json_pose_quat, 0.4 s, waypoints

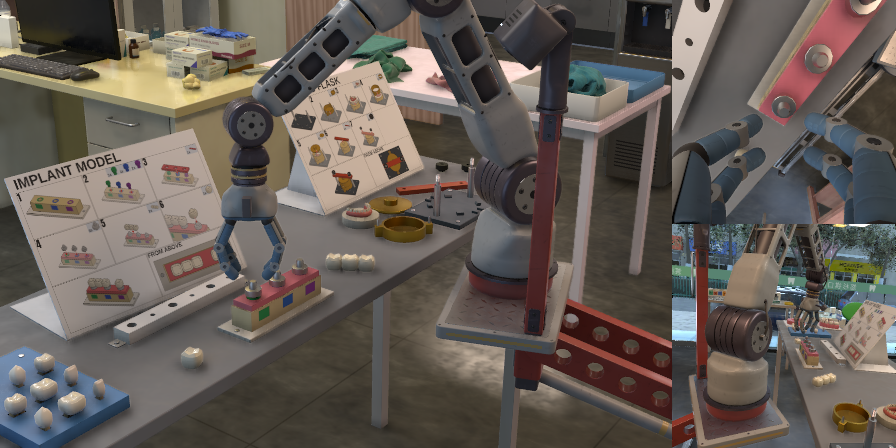R 694 337 118, -4 11 -99, -96 -29 0, 38, tips 18 -27 146, 18 27 146, -18 27 146, -18 -27 147. Base. Camera 82 1785 826, 28 -88 -37, -95 -30 0
{"arm": {"position": [0.694, 0.337, 0.118], "rotation": [0.035, -0.800, 0.597, 0.049], "gripper": 0.038, "thumb": [0.018, -0.027, 0.146], "index": [0.018, 0.027, 0.146], "middle": [-0.018, 0.027, 0.146], "ring": [-0.018, -0.027, 0.147]}, "base": [0.000, 0.000, 0.000]}

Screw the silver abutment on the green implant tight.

{"arm": {"position": [0.692, 0.337, 0.085], "rotation": [0.036, -0.821, 0.567, 0.059], "thumb": [0.018, -0.026, 0.146], "middle": [-0.018, 0.026, 0.147]}}
